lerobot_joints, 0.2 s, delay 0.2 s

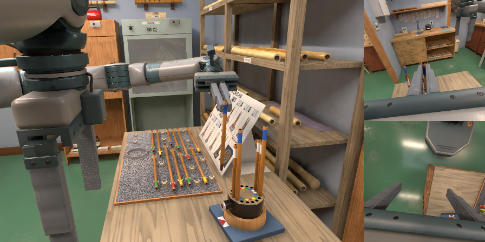R joints 111 50 -88 124 -68 97 -104, 469 -231 277, 0 0 -100, 0 100 0, 128. L joints 88 30 -79 51 -27 77 -79, 767 92 317, -8 -95 -30, -100 8 1, 9. Torso joints 617. Base. Camera 567 -526 489, 13 94 -31, 99 -14 -3
{"right_j1.pos": 111.4, "right_j2.pos": 49.6, "right_j3.pos": -88.1, "right_j4.pos": 123.5, "right_j5.pos": -68.4, "right_j6.pos": 97.3, "right_j7.pos": -104.5, "right_grip.pos": 100, "left_j1.pos": 88.1, "left_j2.pos": 29.7, "left_j3.pos": -79.3, "left_j4.pos": 50.8, "left_j5.pos": -27.2, "left_j6.pos": 77.3, "left_j7.pos": -78.7, "left_grip.pos": 7, "t1.pos": 617.0, "forward.pos": 0.0, "left.pos": 0.0, "turn_left.pos": 0.0}

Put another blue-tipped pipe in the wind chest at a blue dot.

{"right_j1.pos": 111.5, "right_j2.pos": 49.6, "right_j3.pos": -88.0, "right_j4.pos": 123.4, "right_j5.pos": -68.2, "right_j6.pos": 97.4, "right_j7.pos": -104.5, "right_grip.pos": 100, "left_j1.pos": 83.9, "left_j2.pos": 25.6, "left_j3.pos": -76.8, "left_j4.pos": 50.9, "left_j5.pos": -22.9, "left_j6.pos": 71.9, "left_j7.pos": -82.3, "left_grip.pos": 0, "t1.pos": 616.0, "forward.pos": 0.0, "left.pos": -0.1, "turn_left.pos": 0.0}
